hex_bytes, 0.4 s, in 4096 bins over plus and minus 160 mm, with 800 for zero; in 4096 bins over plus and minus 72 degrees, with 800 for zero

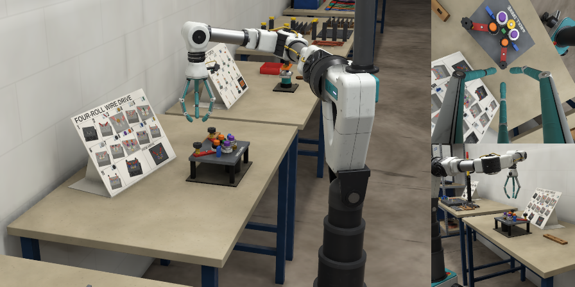R -69 692 2118, 0 100 -1, 6 -1 -100, 37, tips 0 -25 200, 22 12 199, -22 12 200. Base. Camera 927, 0 35 94, 100 1 0

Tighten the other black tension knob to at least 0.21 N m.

7F88057F9800800800CA9800800800800800800800800800800800800
